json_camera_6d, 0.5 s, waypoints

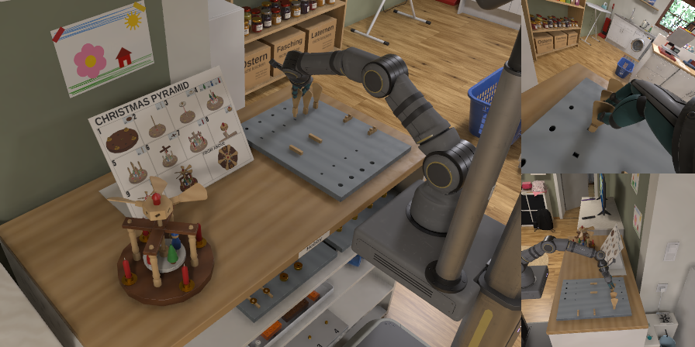R 118 -255 1676, -25 58 78, 72 -43 55, 0, tips 13 32 104, 21 42 105, 5 43 105. Base. Camera 971, 1 -78 -63
{"arm": {"position": [0.118, -0.255, 1.676], "rotation": [-0.649, -0.697, 0.306, 0.719, -0.429, 0.547], "gripper": 0.000, "thumb": [0.013, 0.032, 0.104], "index": [0.021, 0.042, 0.105], "middle": [0.005, 0.043, 0.105]}, "base": [0.000, 0.000, 0.000]}

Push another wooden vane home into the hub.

{"arm": {"position": [0.104, -0.251, 1.625], "rotation": [-0.615, -0.772, 0.160, 0.590, -0.317, 0.742], "gripper": 0.000, "thumb": [0.014, 0.045, 0.099], "index": [0.018, 0.035, 0.103], "middle": [0.005, 0.038, 0.102]}, "base": [0.000, 0.000, 0.000]}
